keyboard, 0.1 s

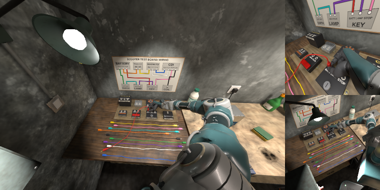R 59 666 554, -67 71 -20, -29 -1 96, 0, tips 19 37 124, 16 57 126, 7 45 63, -10 43 56, -22 42 51. Base. Camera 718, 0 66 75, 100 0 0

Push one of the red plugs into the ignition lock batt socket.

> f3 s1
